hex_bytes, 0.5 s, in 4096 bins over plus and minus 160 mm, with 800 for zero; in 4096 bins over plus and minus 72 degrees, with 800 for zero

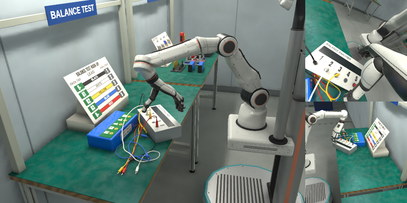R 17 623 1249, -14 99 -5, 92 14 37, 136, tips 21 -32 165, 30 166 166, 6 166 167, -17 167 162, -40 163 134. Base. Camera 756, -2 42 91, 100 5 0

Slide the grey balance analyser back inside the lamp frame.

7FA85BA2F7937F5802000800800800800800800800800800800800800800800800800800800
